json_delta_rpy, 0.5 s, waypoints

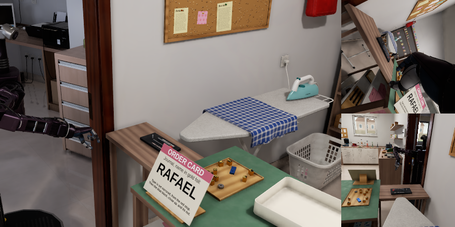R 381 -395 978, 51 -31 -80, 84 37 40, 19, tips 13 17 104, 13 61 106, 5 36 63, -9 34 56, -18 33 50. Base. Camera 56 -1915 1805, 38 83 -40, 91 -40 3

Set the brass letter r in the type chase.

{"arm": {"position": {"x": -2.6, "y": -5.1, "z": -1.3}, "rotation": {"roll": -0.4, "pitch": 2.4, "yaw": -3.0}, "thumb": {"thumb_x": 0.1, "thumb_y": 0.0, "thumb_z": 0.0}, "index": {"index_x": -0.2, "index_y": 0.2, "index_z": 0.0}, "middle": {"middle_x": -0.6, "middle_y": 0.0, "middle_z": -0.3}, "ring": {"ring_x": -0.1, "ring_y": 0.7, "ring_z": -0.4}, "little": {"little_x": 0.3, "little_y": -0.5, "little_z": -0.4}}}
